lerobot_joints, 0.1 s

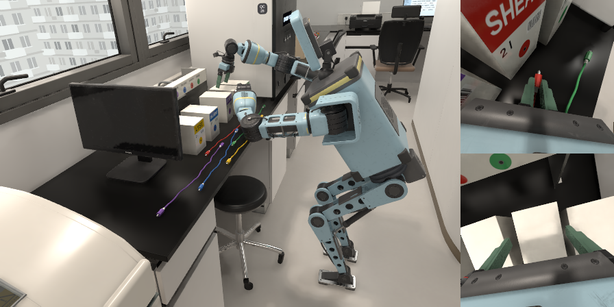R joints 140 10 -77 39 79 -95 28, 734 -164 1017, 32 1 -95, -1 -100 -1, 109. L joints 113 7 -69 81 74 -65 0, 597 -131 873, 24 -62 -75, -93 -36 0, 12. Torso joints 276. Base. Camera -9 1517 1504, 35 -82 -45, -93 -37 -6
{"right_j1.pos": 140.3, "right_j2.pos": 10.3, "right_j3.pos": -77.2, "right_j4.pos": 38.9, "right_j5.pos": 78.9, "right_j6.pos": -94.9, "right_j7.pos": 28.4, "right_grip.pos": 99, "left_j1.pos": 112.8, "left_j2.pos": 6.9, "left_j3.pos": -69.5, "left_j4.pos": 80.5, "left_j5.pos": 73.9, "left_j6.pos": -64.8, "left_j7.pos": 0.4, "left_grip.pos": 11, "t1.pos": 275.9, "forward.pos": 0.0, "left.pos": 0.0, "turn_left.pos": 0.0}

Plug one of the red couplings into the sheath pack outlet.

{"right_j1.pos": 138.1, "right_j2.pos": 12.6, "right_j3.pos": -77.0, "right_j4.pos": 43.6, "right_j5.pos": 78.3, "right_j6.pos": -94.0, "right_j7.pos": 30.3, "right_grip.pos": 97, "left_j1.pos": 113.8, "left_j2.pos": 7.2, "left_j3.pos": -68.4, "left_j4.pos": 82.4, "left_j5.pos": 72.2, "left_j6.pos": -65.5, "left_j7.pos": 7.1, "left_grip.pos": 0, "t1.pos": 275.9, "forward.pos": -0.1, "left.pos": 0.1, "turn_left.pos": 0.0}
